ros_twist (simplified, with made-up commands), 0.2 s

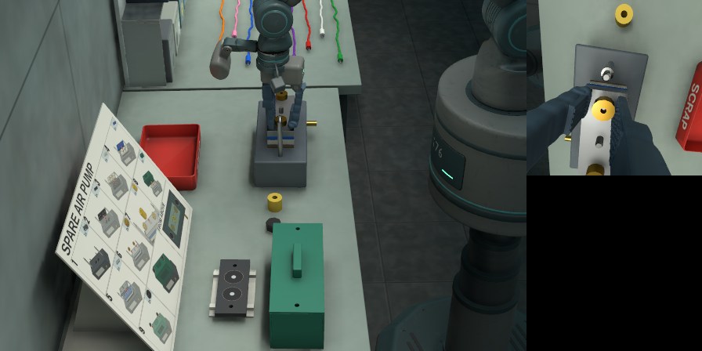R 508 -115 131, 0 -1 -100, 88 -47 0, 29. Camera 965 1348 1146, -22 -77 -60, -95 30 -2

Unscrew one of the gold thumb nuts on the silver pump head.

twist: {linear: {x: -0.003, y: 0.001, z: -0.003}, angular: {x: 0.04, y: 0.01, z: 0.01}}
gripper: {position: 0.000}
